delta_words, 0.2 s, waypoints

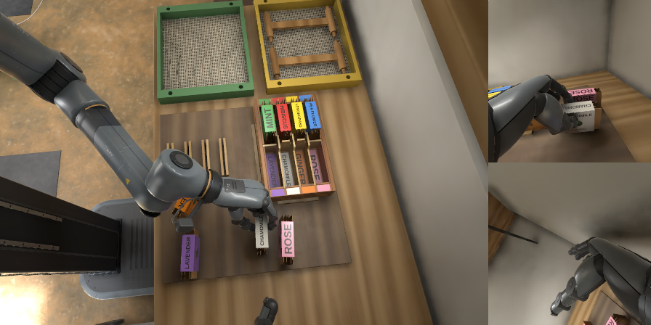R 69 387 -82, 68 -1 74, 71 26 -65, 96, tips 17 -13 122, 29 106 124, 6 107 125, -18 107 121. L 33 638 89, 31 85 -43, -94 21 -26, 10, tips 15 -28 123, 25 -66 125, 6 -44 71, -13 -40 64. Camera 722, 0 94 34, 100 0 0

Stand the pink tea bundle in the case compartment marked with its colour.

R right 0 L left 10 up 3 near 1 tipnear 1 tipleft 2 close 10t503490498i499510497m500500498r500500498
